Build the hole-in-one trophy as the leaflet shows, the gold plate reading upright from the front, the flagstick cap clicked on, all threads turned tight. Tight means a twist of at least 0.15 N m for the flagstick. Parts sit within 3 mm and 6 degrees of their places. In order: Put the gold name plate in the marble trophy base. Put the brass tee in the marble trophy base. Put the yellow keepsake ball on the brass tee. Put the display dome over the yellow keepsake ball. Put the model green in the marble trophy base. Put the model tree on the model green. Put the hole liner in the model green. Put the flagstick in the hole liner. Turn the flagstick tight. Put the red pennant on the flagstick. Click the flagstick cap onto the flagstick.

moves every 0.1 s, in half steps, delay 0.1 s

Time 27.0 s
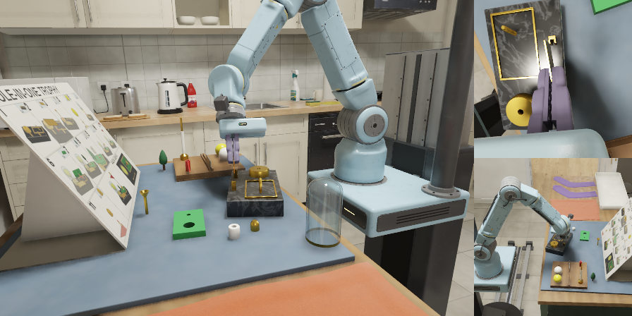C515 R497545404500580441400500499001e547447463

R502512496500510500500
R502506499
hold
hold
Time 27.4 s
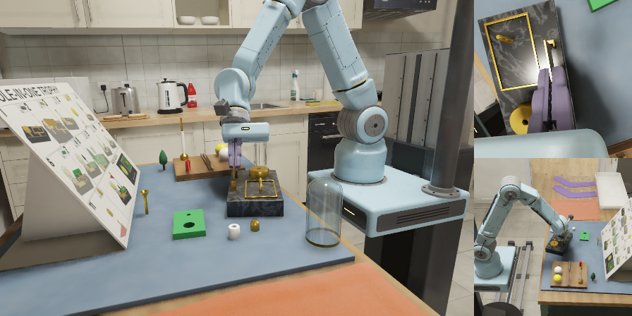C515 R497547403498580441400500504001e547447462

hold
R500502500500498500500
R498502501
R498502501500498500500
hold
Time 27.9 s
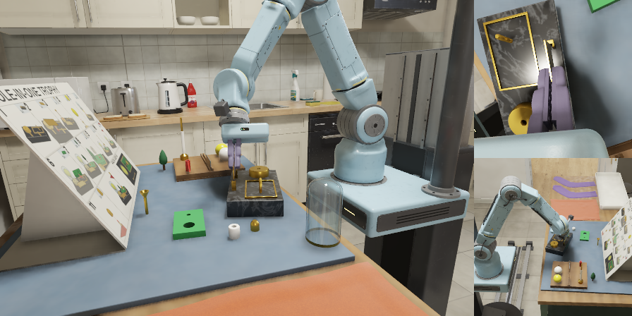C515 R497547403499580441400500502001e546447462

R500504500
R500508500
R500512500
R500512500
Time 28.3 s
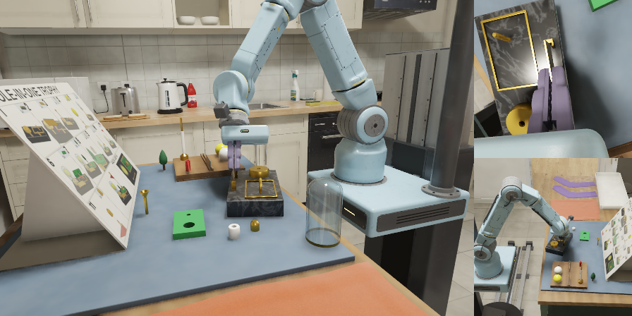C515 R497549403499580441400500502001e545448462

R500510500
R500510500
R500512500
R500512500
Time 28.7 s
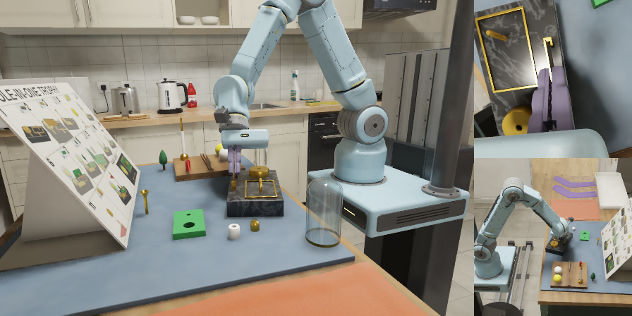C515 R497551403499580441400500502001e543449462

R500510500
R500510500
hold
hold
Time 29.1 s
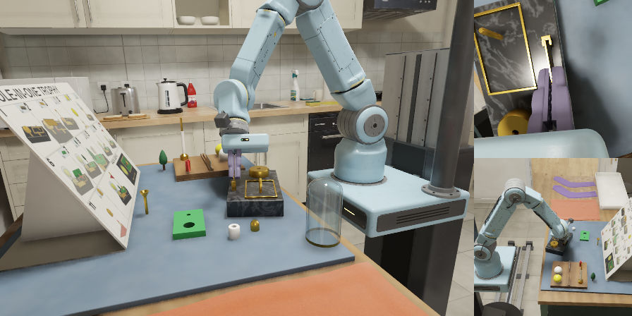C515 R497553403499580441400500502001e542450462

R498502501500500497510
R498502501500500497508
R497500500500500500500
hold
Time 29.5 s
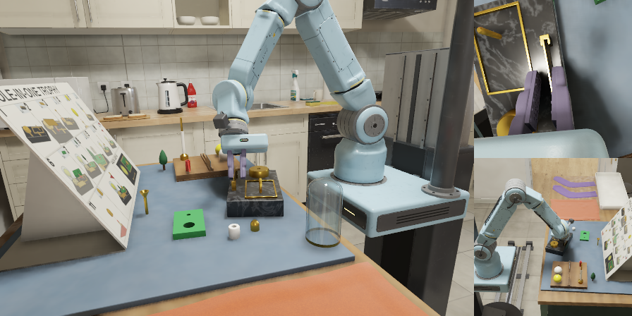C515 R497553403499580441400501502014e541450462

R500500500
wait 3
R498498501
R495494504
R490482513498502501500
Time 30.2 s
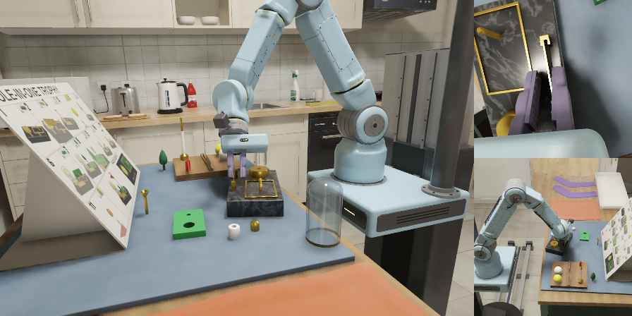C515 R496553403499580441400501502014e542450462

R478470517496508501500
R441474505488520501500
R405488487481530502505
R373498476478538507500
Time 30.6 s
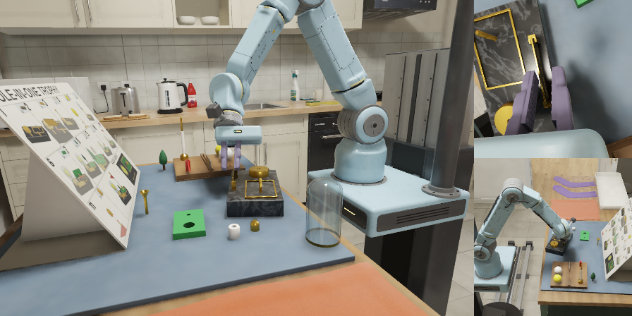C515 R489548405494577436401501511025e540451464

R361506470477542510500
R384512470479540509500
R397516473482536509500
R426524478488524507500
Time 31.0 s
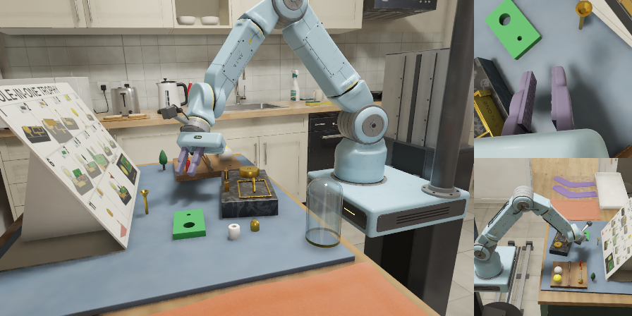C515 R460550398468564430409501542019e526461463

R458524484494512505500
R480516490497506502500
hold
hold
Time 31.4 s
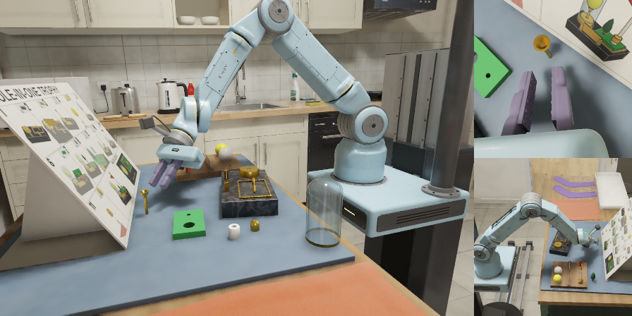C515 R454553395463561430412500547019e522465462

hold
R495510486
R491520474
R487524470498500501500
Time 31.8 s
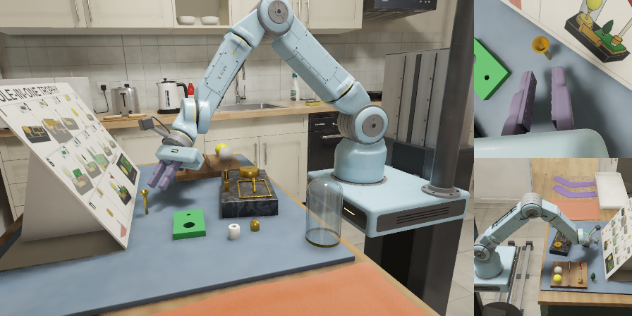C515 R453555394463561430412500547019e520467460

R487522472
R490518477
R497514482
hold
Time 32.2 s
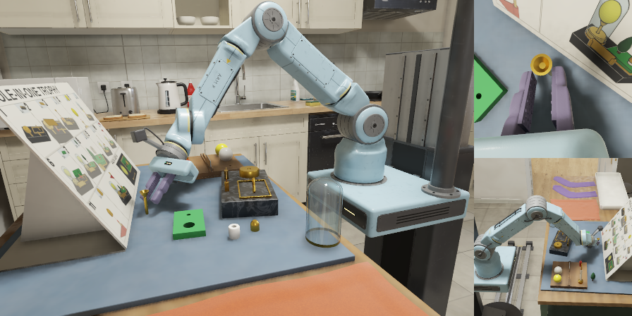C515 R451559388463560430412500547019e517471457

hold
R500500500
R500500500499500498481
hold
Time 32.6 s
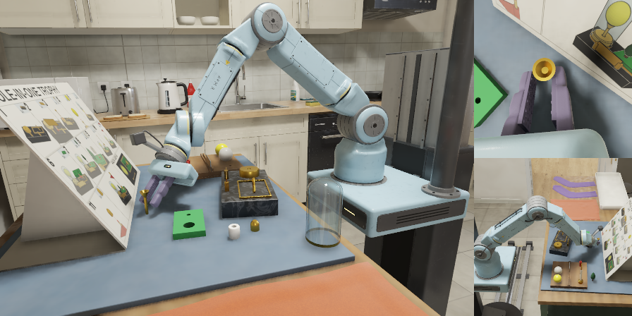C515 R451559387463560430412501547019e517471457

hold
hold
hold
hold
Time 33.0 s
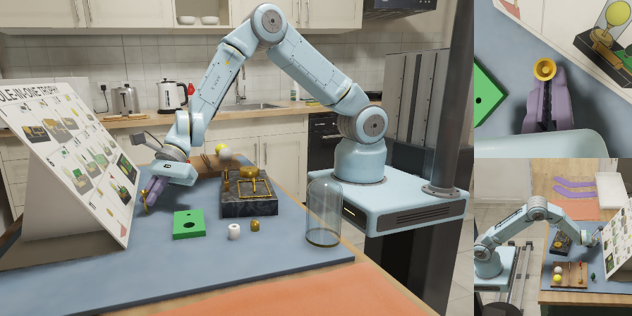C515 R451559387463560429412501547005e517471457

hold
hold
R503480500
R505460504500498500500
R518444511500494500500
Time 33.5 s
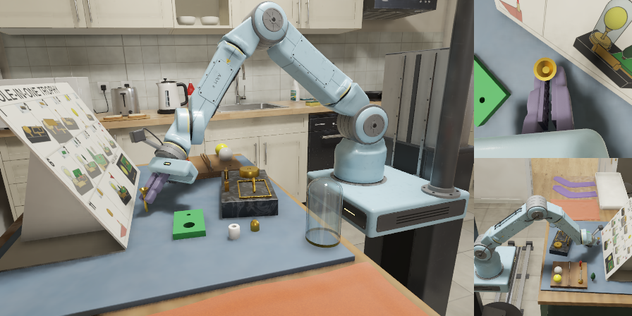C515 R452554388464560429411501546005e519469458

R535442519500490500500
R557448529500484500500
R574460542500480500500
R587472549500476500500e547456545
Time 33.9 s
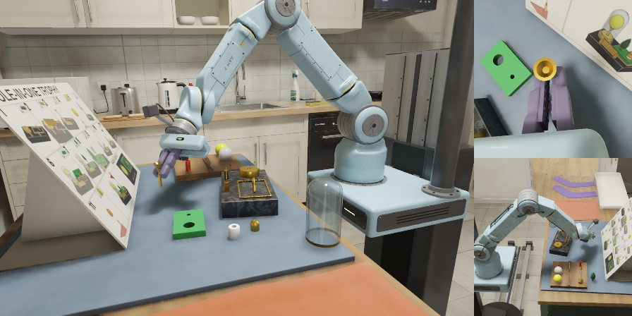C515 R463544394471560426407500537005e529458464

R594482551500472500500
R600486555500472500500
R600488555502472499500
R598488553502472499500
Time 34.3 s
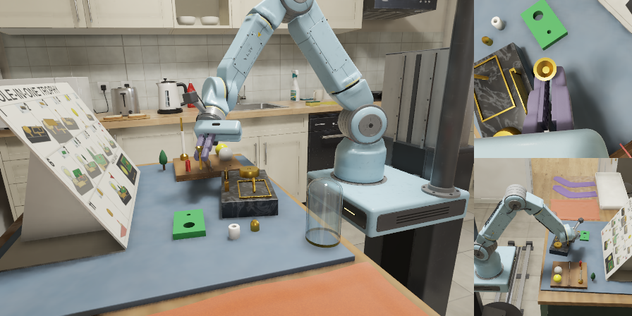C515 R484541406485561422402500518005e540450473

R595492553500472500500
R587502549499474498500
R573512540499478498500
R547524525500486500500
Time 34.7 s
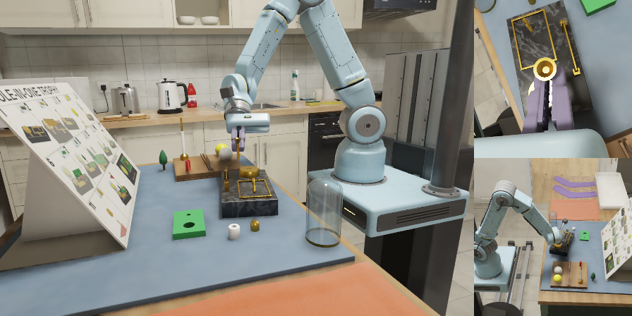C515 R504541418501561420400500498005e548446478

R521530511
R505522504502498499500
hold
hold
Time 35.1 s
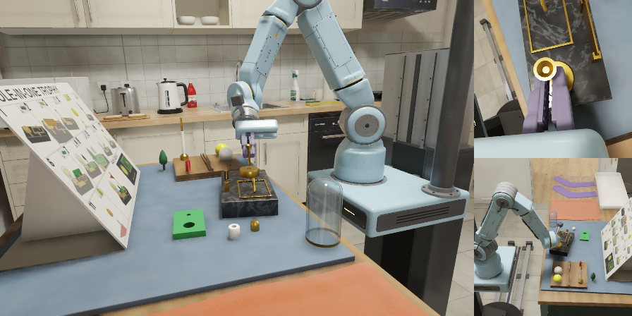C515 R505545418502561421400500497005e546447478

R500500500
hold
R500500500497500500500
R498502501
R498506501498500501500
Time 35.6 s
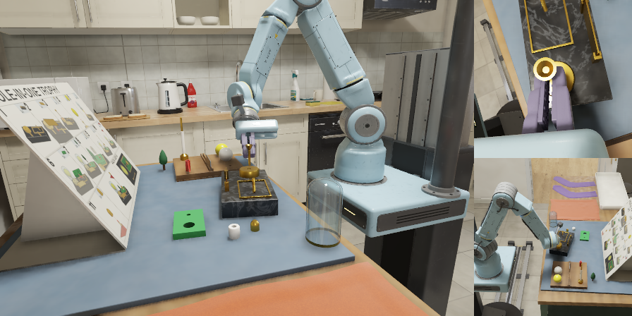C515 R505545419502560420400500497005e545447479

R500510500
R500512500
R500512500
R500512500
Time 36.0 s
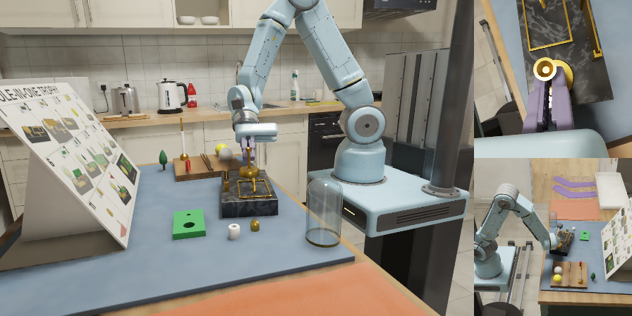C515 R505547419502560420400499497005e543448479

R500512500
R500510500
R500510500
R500512500
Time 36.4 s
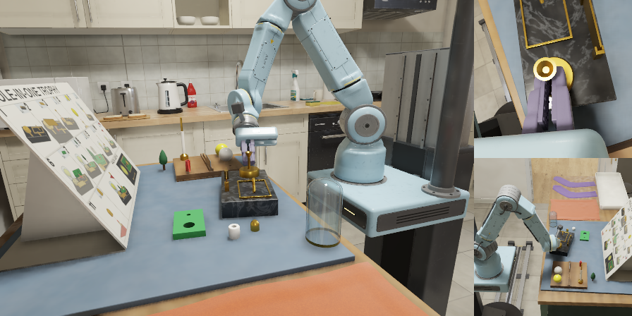C515 R505550418502560420400499497005e541449479

R500510500
R500506500
hold
hold
R500502500500500500510
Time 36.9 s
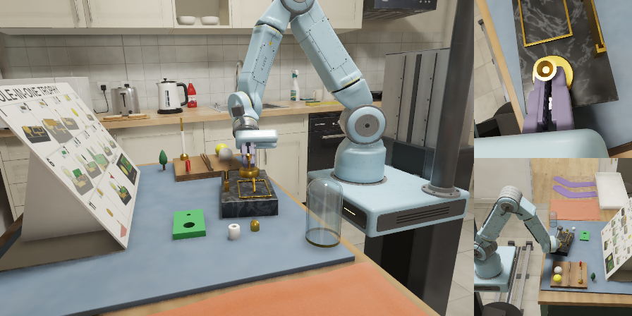C515 R505551419502560420400499497005e539450479

R498500501500500500508
hold
hold
hold
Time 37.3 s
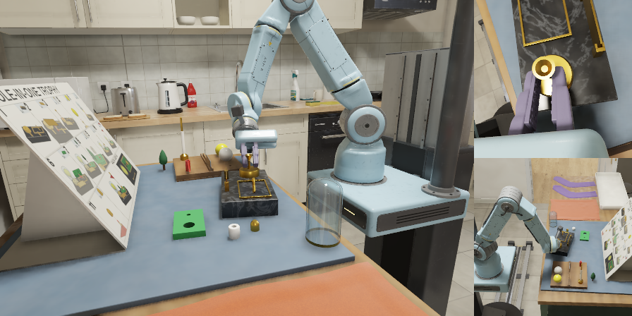C515 R504551419502560420400499497014e539450480

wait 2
R498498501
R496496505
R494488522
R493478543502502499500
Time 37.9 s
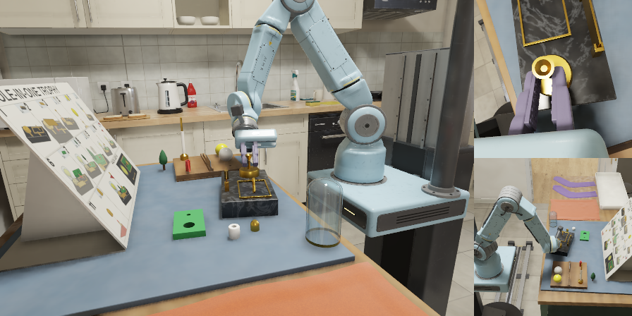C515 R504550421502560420400499497014e541450480

R484478575503512500500
R474484598504520499538
R467490613506524498500
R466494614507524500500
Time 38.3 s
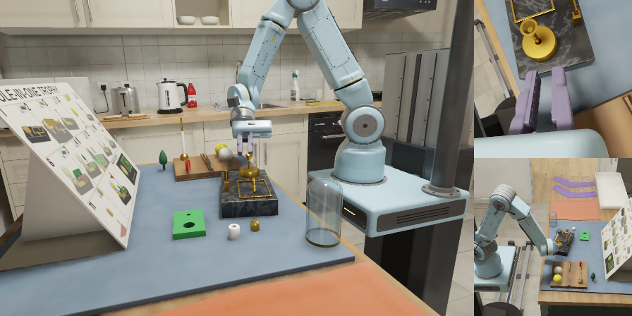C515 R499546437494562422400500507018e547446486

R464498618507526500500
R463498621506528498500
R464498618506528498500
R464498618506526498500
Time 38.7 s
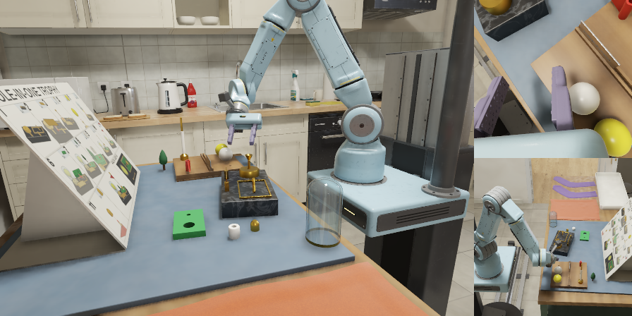C515 R491545463480566427404500527052e550446493

R463502613506526498500
R466510601506524498500e492514536
R475520569503518498500
R482524536502510499500
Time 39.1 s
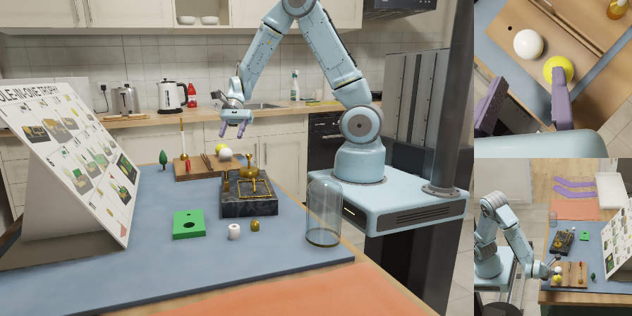C515 R484546486468569435410500544052e548449500

R490518513502506499500
hold
hold
hold
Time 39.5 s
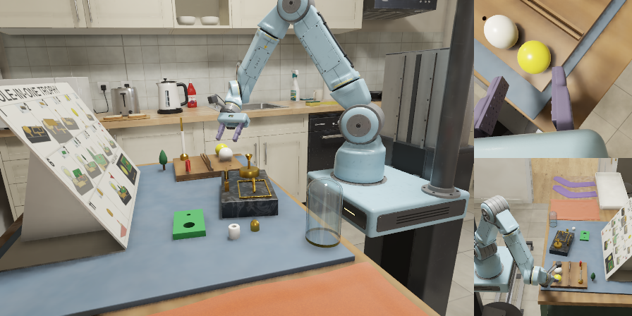C515 R482549489466569436412501547052e546450501

R495514486
R489526476
R484534469
R487530472501500502500
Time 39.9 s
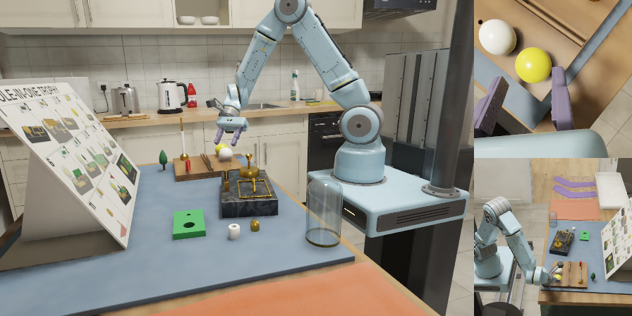C515 R480554484466569436412501547052e542453501

R492524476
R497516482
R498508491
hold
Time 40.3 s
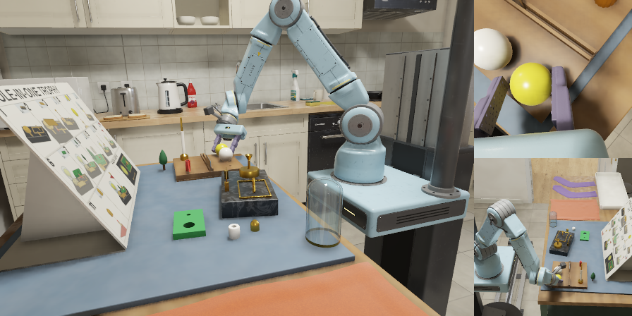C515 R479558480466569437412500547052e539454501

R500500500
R500500500500500500486
hold
hold
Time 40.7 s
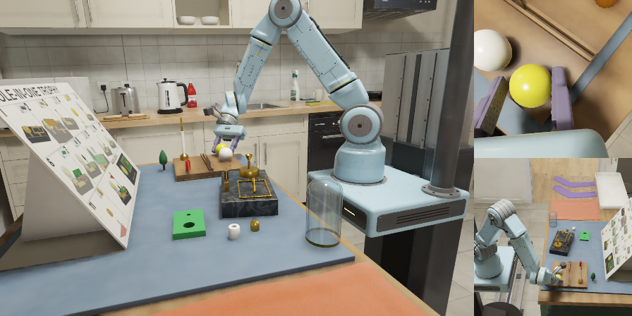C515 R479558480466569437412500547042e539454501

hold
R500500500500500500492
hold
hold
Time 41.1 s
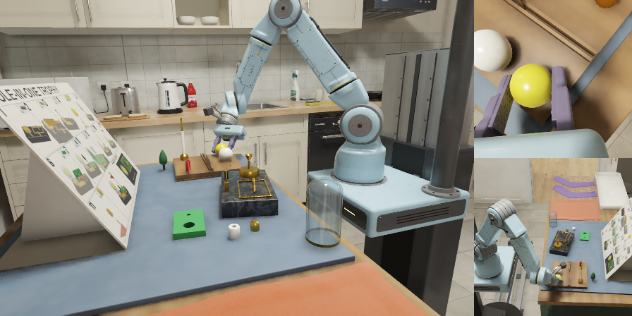C515 R479558480466569437412500547041e539454501

R500500500500500500504
hold
hold
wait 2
R502480499
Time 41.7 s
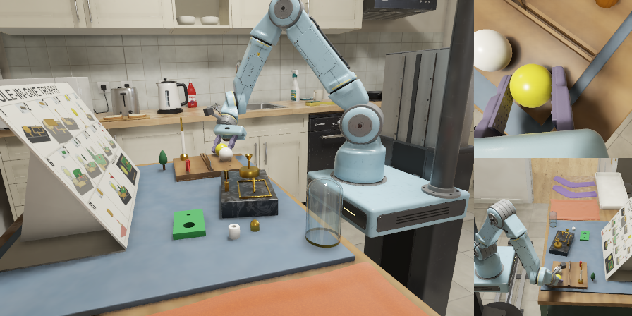C515 R479558480466569437412500547041e539454501

R502458493
R507442480500496500500
R511438462500494500500
R520446437500492500500
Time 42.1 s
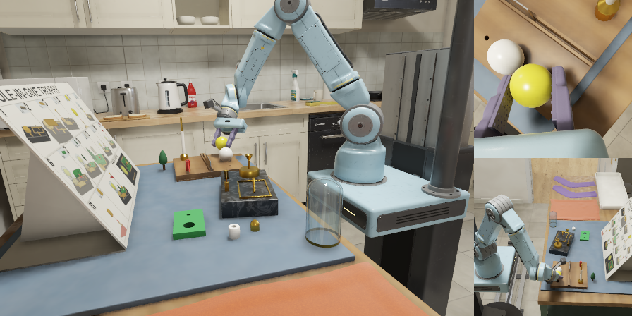C515 R480547476467570436411500545041e546448495

R528462414498490501500
R531476401498488501500
R533484395499488498500
R535488391500486500500
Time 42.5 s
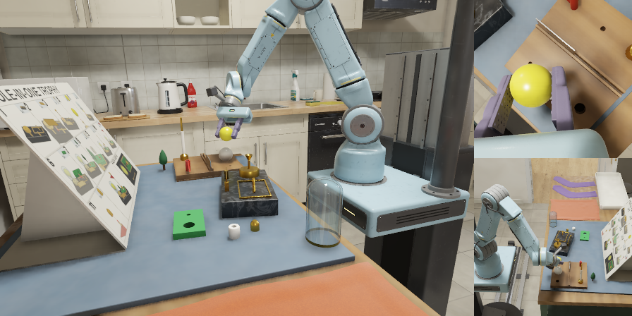C515 R486541459472569434408500539041e554444485

R537488389500486500500
R538488391500486500500
R534488396499488498500
R532490403499488498500
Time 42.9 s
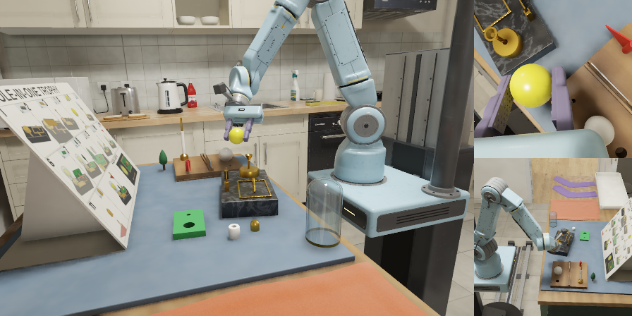C515 R494539435479569431404500529041e558442477

R528492411500490500500
R520500440498494501500
R512508466498496501500
R505508486
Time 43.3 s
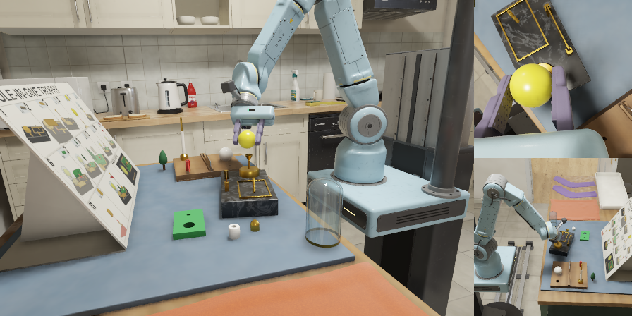C515 R500538418483569429403500523041e558441473

R502502496500498500500
R500500500
hold
hold
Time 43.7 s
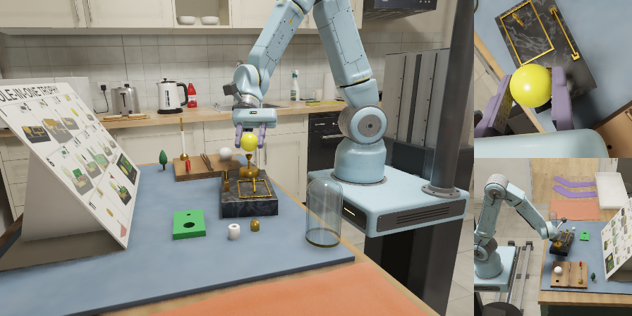C515 R500539418484569429403500522041e557442473

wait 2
R497502500
R497502500503500500500
hold
R500504500500500500500
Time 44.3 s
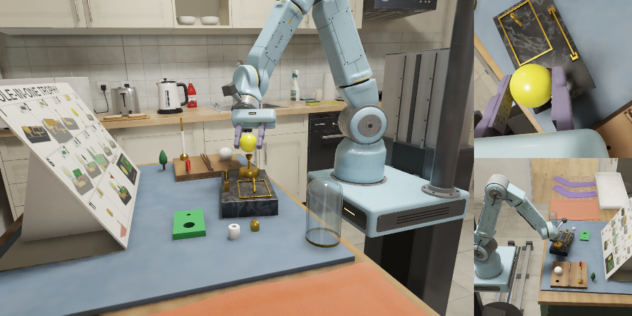C515 R500539417484570430403500522041e557442473

R500508500
R500512500
R500510500
hold
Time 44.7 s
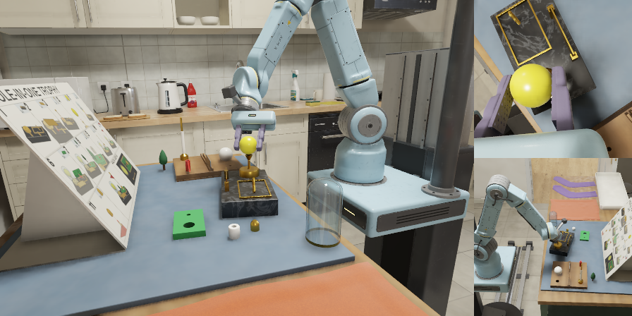C515 R500541417484569430403500522041e555442473

hold
hold
R498500501500500500510
hold
hold
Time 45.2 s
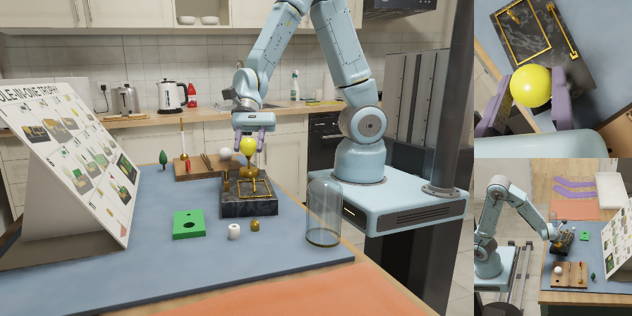C515 R499541418484569430403500522047e555443473

hold
hold
R498498501
R499494506
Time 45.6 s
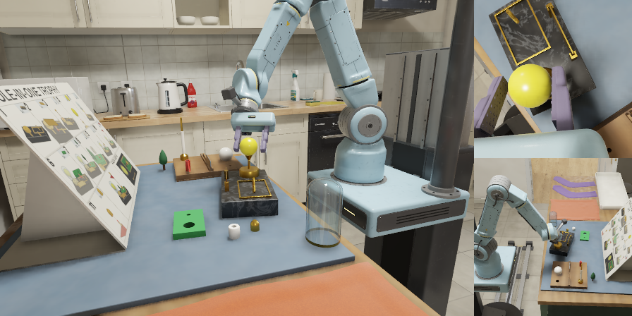C515 R499541418484569430403500522051e555443473

R500484517
R506472521
R513458500500494500500
R520454470500488500519
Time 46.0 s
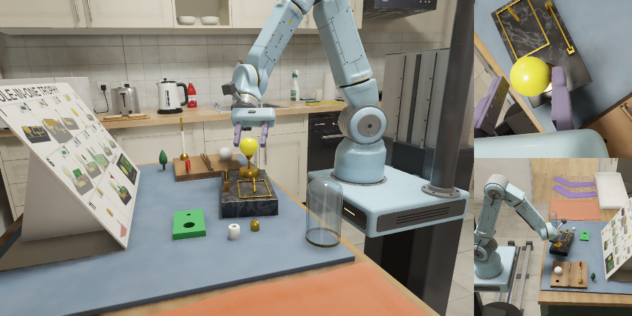C515 R500537421484569430402500522051e561440474

R530468434498480501500
R538488408498474501500
R540500397497474500500
R541500396497472500500
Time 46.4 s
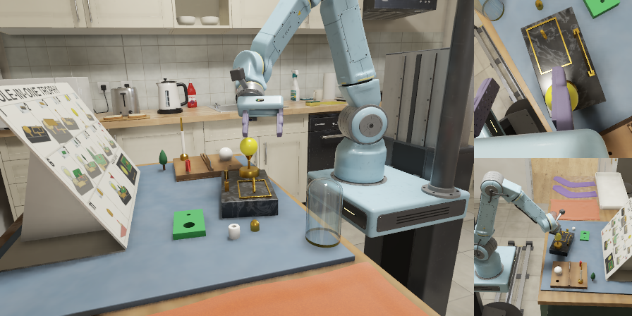C515 R507531405495569427400500506070e561440469

R541500399497472500500
R540500397497472500500
R541502399497472500500
R540506404498474501500
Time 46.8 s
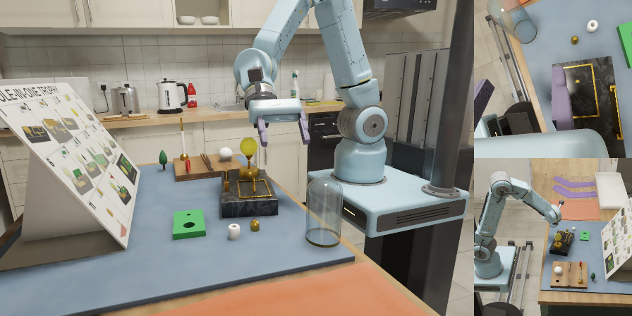C515 R516531383511567427401500485070e555444461

R533522417500478500500
R524540439499486498500
R513544465499492498500
R507536482
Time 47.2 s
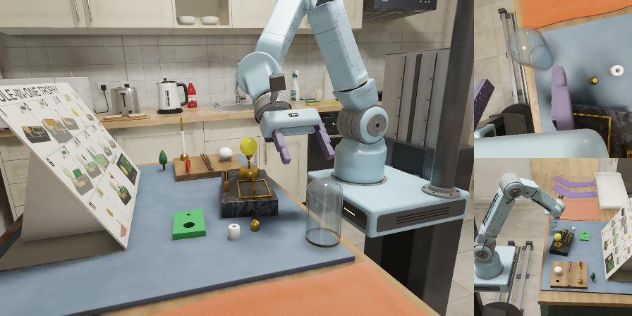C515 R523537367521567429404500472070e546449453

R502520493
hold
hold
hold
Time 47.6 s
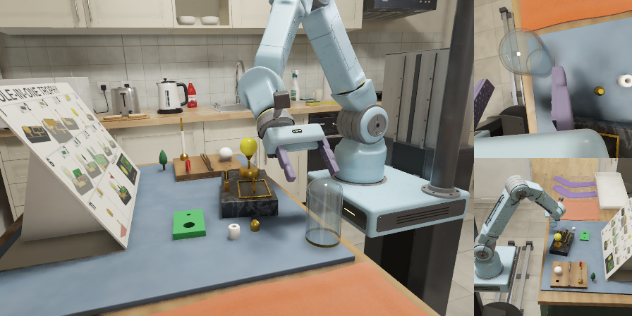C515 R524541366522567429404500471070e544451452

R504510489e487506500
R510522477e480514490
R511528472
R514526472498500501500
